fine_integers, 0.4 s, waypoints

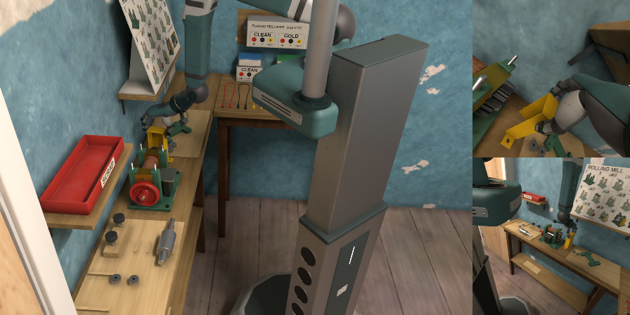R 498 308 137, 23 4 -97, 73 65 21, 54, tips 15 10 124, 24 79 125, 7 79 125. Base. Camera -622 808 890, 65 -49 -58, -59 -81 2
49760,30807,13738,12228,26718,2045,5373,1470,1038,12450,2370,7878,12544,654,7943,12506,0,0,0

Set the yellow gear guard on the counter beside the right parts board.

50883,30184,11380,12400,26609,2029,3933,1606,3138,12218,2273,6849,12427,631,6935,12291,-6,0,1
